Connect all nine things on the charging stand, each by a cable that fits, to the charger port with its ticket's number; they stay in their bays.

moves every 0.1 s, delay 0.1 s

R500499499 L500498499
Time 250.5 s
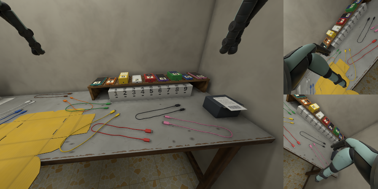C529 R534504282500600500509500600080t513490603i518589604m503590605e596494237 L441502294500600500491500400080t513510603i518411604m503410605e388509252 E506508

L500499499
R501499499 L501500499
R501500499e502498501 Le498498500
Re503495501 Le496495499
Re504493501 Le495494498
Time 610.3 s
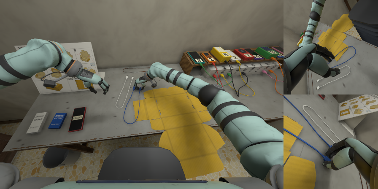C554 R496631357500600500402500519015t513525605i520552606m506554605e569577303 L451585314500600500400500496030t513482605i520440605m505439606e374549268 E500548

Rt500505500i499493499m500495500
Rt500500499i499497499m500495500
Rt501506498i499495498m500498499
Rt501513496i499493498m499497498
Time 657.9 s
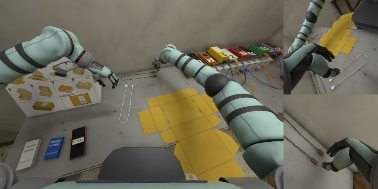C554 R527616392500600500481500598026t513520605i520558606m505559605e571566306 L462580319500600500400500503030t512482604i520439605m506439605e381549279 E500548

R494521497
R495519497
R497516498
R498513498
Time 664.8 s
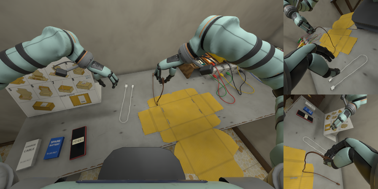C554 R521571318500600500403500524005t512529604i520546606m506549605e609550290 L462580319500600500400500503030t512482604i520439605m506439605e381549280 E500548

hold
hold
R499501498500505500500
R499504498499510500500
R499505498499514500500
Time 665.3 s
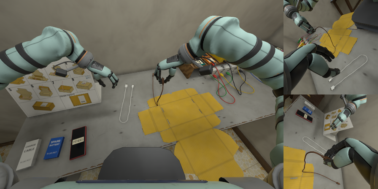C554 R521572318500600500404500527005t512529604i520546606m506549605e609550290 L462580319500600500400500503030t512482604i520439605m506439605e381549280 E500548

R499507497500516500500
R499508497501517500500
R499508497500518500500
R499508498500518500500
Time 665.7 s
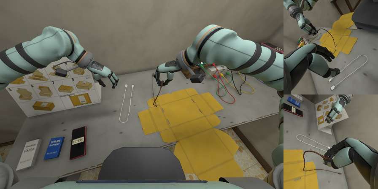C554 R520575317500600500413500549005t512529604i520546606m506549605e610548289 L462580319500600500400500503030t512482604i520439605m506439605e381549280 E500548

R498508498500518500500t505520492i497489496m498491496
R498508497500518500500
R499508497500518500500
R499507498500518500500i497487495m500493497
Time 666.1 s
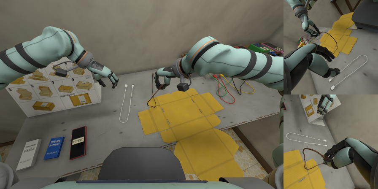C554 R519580317500600499430500571006t513530604i520547607m505548605e609547290 L462580319500600500400500503030t512482604i520439605m506439605e381549280 E500548

R498508497500518500500
R498508497500518500500
R499508498500518500500
R499508497501518500500
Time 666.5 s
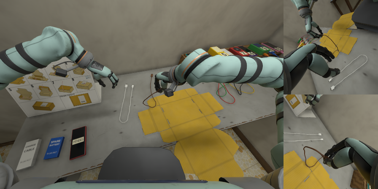C554 R519584316500600499453500588005t514530604i520547607m505548605e605545294 L462580319500600500400500503030t512482604i520439605m506439605e381549280 E500548

R499508497501517500500t502519493
R498507497500518500500
R498507497500518500500
R499506498500515500500
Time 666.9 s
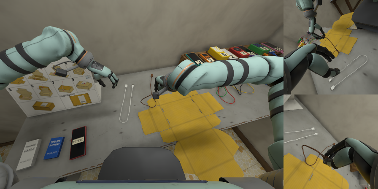C554 R518588316499600500479500598005t514530604i520547607m505548605e598542298 L462580319500600500400500503030t512482604i520439605m506439605e381549280 E500548

R499504499500511500500
R500502498500506500500
Rt501519492
hold
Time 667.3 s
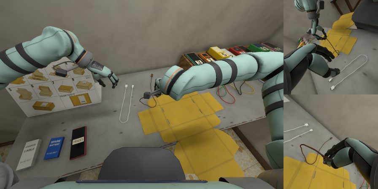C554 R518591315499600500496500600006t514530605i520547607m505548605e593540301 L462580319500600500400500503030t512482604i520439605m506439605e382549280 E500548

hold
B498498502
B490492506
B479483511
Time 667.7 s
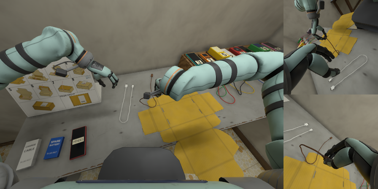C554 R518591315499600500496500600005t513530604i520547607m505548605e593540300 L462580319500600500400500503030t512482604i520439605m506439605e382549279 E500548

B469475517
B462469521
B457465523
B455463525
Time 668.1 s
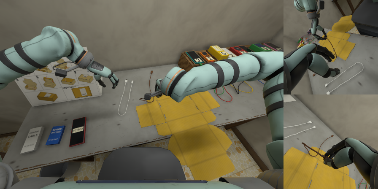C554 R518590314499600500496500600005t513530604i520547607m505549605e595539298 L462580319500600500400500503030t512482604i520439605m506439605e383548275 E500548

B456464525
B460467523
B466472519
B475479514
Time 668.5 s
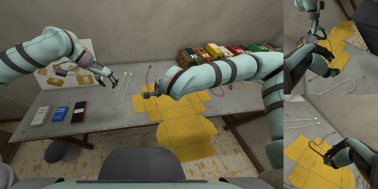C554 R518591316499600500496500600005t513530604i520547607m505548605e593540302 L461580320500600500400500503030t512482604i520439605m506439605e381549281 E500548

B485488508
Rt501519493i498487495 B495495503
B500493501
B500486502
